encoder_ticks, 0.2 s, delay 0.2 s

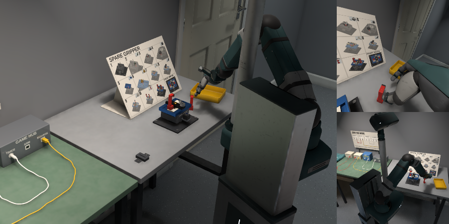R joints -79 46 99 -10 44, 153 658 101, -36 34 -87, 70 71 -1, 24, tips 15 20 125, 16 74 126, 6 43 74. Torso joints 697. Base. Camera -1063 -760 1017, 52 70 -49, 82 -57 6
1149,2566,3169,1939,2549,24,15,20,125,16,74,126,6,43,74,697,0,0,2048

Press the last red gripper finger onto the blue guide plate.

1147,2573,3164,1937,2544,24,15,19,125,15,74,126,6,43,74,697,0,0,2048
